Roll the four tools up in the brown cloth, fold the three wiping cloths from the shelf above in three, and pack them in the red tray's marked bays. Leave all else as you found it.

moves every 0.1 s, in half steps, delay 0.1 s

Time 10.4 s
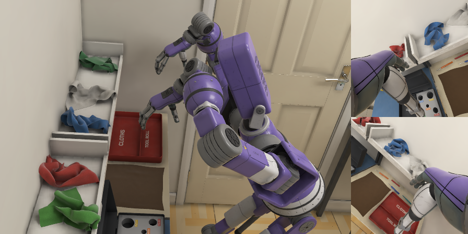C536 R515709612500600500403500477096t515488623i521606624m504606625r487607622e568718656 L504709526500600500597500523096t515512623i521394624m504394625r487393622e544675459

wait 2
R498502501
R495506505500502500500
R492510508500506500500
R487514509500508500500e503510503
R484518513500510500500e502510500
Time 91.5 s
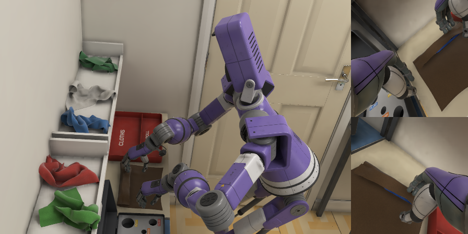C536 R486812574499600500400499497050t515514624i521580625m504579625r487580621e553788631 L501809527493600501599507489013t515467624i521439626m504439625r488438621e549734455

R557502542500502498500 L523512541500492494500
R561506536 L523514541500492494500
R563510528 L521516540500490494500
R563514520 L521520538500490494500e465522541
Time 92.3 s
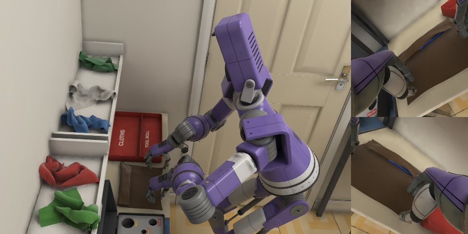C536 R509817585500600500400500497050t515514624i521580625m504579625r487580621e572791646 L509817541500600500600500501013t515467624i521439626m504439625r488438621e537744468

R504514501 L501510504
R500506500 L501504502
hold
R500500500
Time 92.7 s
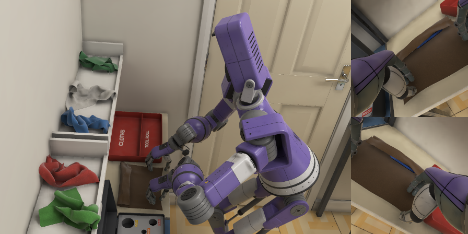C536 R509819585500600500400500497050t515514624i521580625m504579625r487580621e575792646 L510819542500600500600500501013t515467624i521439626m504439625r488438621e537746470

Rt500503500i500498500m500498500r500497500
Rt500509500i500492500m500492500r500492500
R500502500t500512500i500488500m500488500r500488500 L500502500
R500504500t500511500i500489500m500488500r500488500 L500504500
R500506500t500510500i500489500m500489500r500489500 L500506500
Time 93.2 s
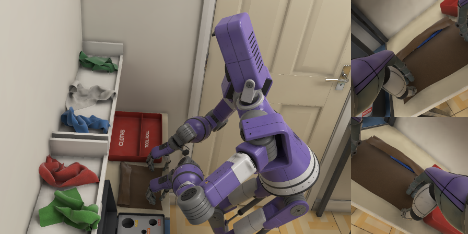C536 R509819585500600500400500497032t515523624i521571625m504570625r487571622e575792646 L510819541500600500600500501013t515467624i521439626m504439625r488438621e537747470

R502506500t500508500i500496500m500495500r500495500e499498504 L498506500
Rt500502500i500496500m500496500r500496500e499498504 L498506500
R500504500t500503500i500497500 L500504500500498500500
R500504500500502500500i500498500 L500504500
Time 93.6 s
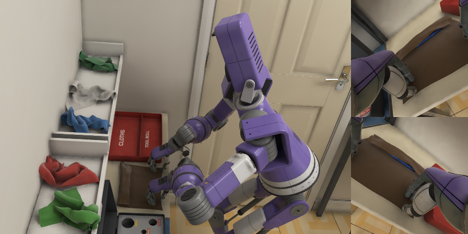C536 R510820585500600500400500497017t515531624i521563625m504562625r487563622e575791647 L510821541500600500600500502013t515467624i521439626m504439625r488438621e537747470

R500506500t500501500 L500504500
R500504500t500502500i500499500m500499500 L500504500
R500504500t500506498i500496499m500498499 L500504500
Rt500502500i500499500m500499500
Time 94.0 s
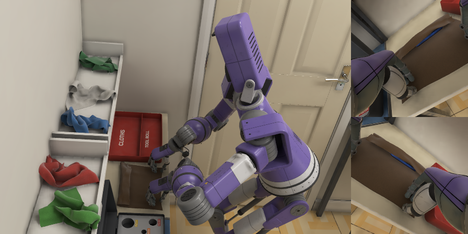C536 R510821585500600500400500498013t515533624i521561625m504561625r487562622e575792647 L510821541500600500600500502013t515467624i521439626m504439625r488438621e537748470

Rt500499500m500501500 L500502500
R500500500
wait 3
R500502500 L500502500
R500504500 L500504500
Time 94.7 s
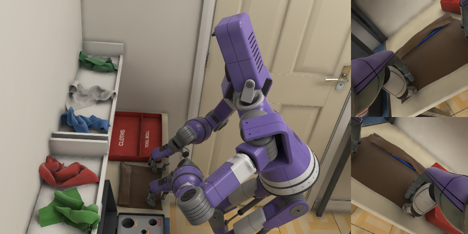C536 R510822585500600500400500498013t515533624i521560625m504561625r487562622e575792647 L510822541500600500600500502013t515467624i521439626m504439625r488438621e537748470

R500506500 L500506500
R500506500 L500506500
R500506500 L500506500
R500508500
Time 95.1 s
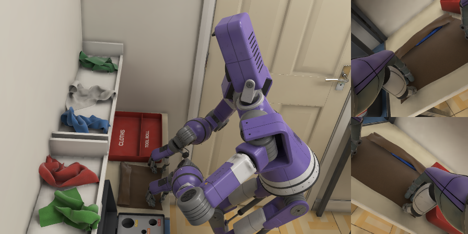C536 R510822585500600500400500498013t515533624i521560625m504561625r487562622e576792647 L509822541500600500600500502013t515467624i521440626m504439625r488438621e537748470

R500508500500500500500 Li500499500
Rt500500501i500501501
R500506500 Lt500501500
hold
R500506500 L500506500i501499500
Rt501499500i500502500
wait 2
Rt501503500i500497500m500498500r500497500 Lt500499500i500501500m500502500r500502500
R498506501t500505500i500495500m500496500r500495500 Lt500496500i500504500m500505500r500504500
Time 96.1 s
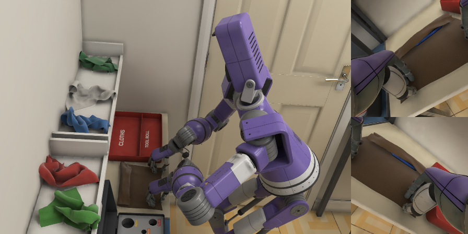C536 R510822585500600500400500498013t515533624i521561625m504561625r487562622e576792647 L509823541500600500600500502013t515467624i521439625m504439625r488438621e537749470

Rm500496500r500495500 L498506500r500504500
R496506501t500505500i500494500m500496500r500495500 L496506499t500496500i500504500m500505500r500504500
R496504501t500505500i500494500m500496500r500495500 L496506499t500496500i500504500m500505500r500504500
R494504500t500505500i500494500m500496500r500495500 L496506499i500504500m500505500r500504500
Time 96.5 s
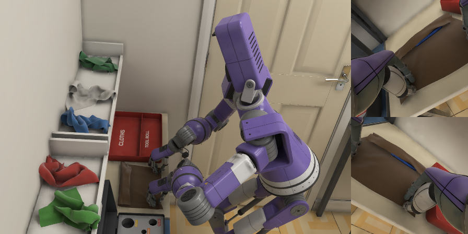C536 R509822585500600500400500498004t515537625i521556626m504557625r487555622e575792647 L509822542500600500600500502006t514465624i521443625m504444625r488443621e537749470

R494506500t500506500i500493499m500495500r500495500 L494506499t501495500i500504500m500505500r500505500
Rt500507499i500494498m500495500r500495500 Lt501494500i500505500m500505500r500505500
Rt501507499m500495500r500495500 L499504498t501493500i500505500m500505500r500505500
Rt501507499m500495500 Lt501498499i500505499m500505499r500505500
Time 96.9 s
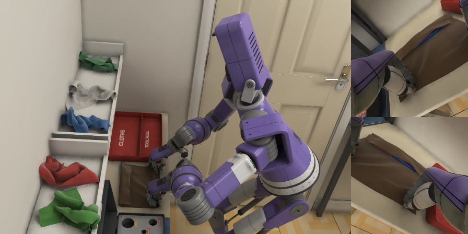C536 R508822585500600500400500498000t514540625i521550625m504551625r487549622e575792646 L508822542500600500600500502000t514463625i521448626m504449626r488449622e537748471

Rt501506498m500500499 Lt500493498i499502499m500503499
R500504502t502513495i499492497m500498498 Lt501486496i499506498m500504498
Rt503520492i498488495m500497497 Lt501479493i499508497m501505497
Rm501495498 Lt501480492i499510496m501506497
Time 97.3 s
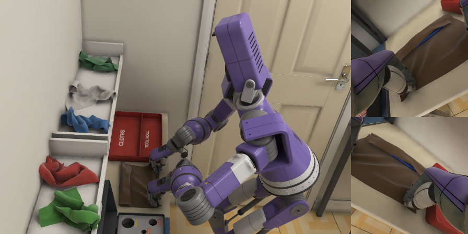C536 R508822585500600500400500498000t514543625i522550625m504550625r487547622e575792646 L508822542500600500600500502000t516459625i521449626m504451625r488453622e537748470

R500504500
Li498511495
Rm500496498
hold
